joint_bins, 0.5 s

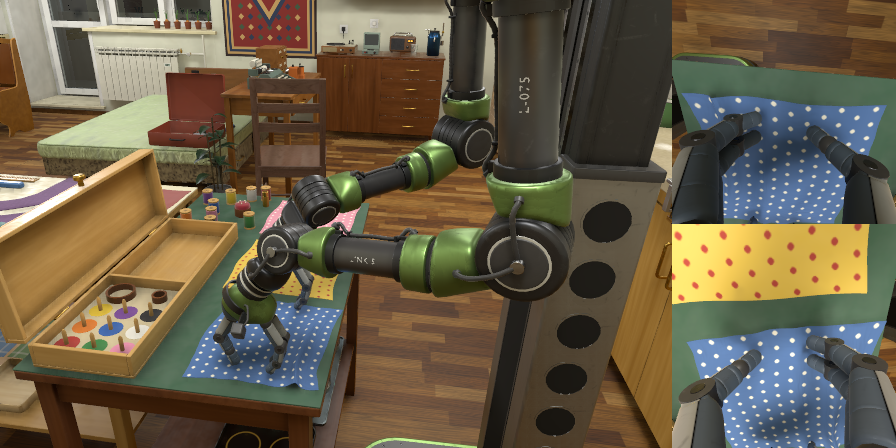R joints -33 -13 96 -28 -52 -134, 390 -67 790, 0 0 -100, -100 3 0, 49, tips 0 -34 145, 12 32 147, -12 33 147. L joints -20 -16 98 -16 -45 -154, 398 128 789, -1 0 -100, 100 -3 -1, 49, tips 0 34 145, 12 -33 146, -12 -32 147. Torso joints 726. Base. Camera 173 804 1371, 11 -90 -42, -99 -13 1

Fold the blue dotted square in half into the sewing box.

128 131 118 125 135 132 100 128 128 128 128 128 128 128 128 128 129 131 118 126 135 130 100 128 128 128 128 128 128 128 128 128 128 128 128 128
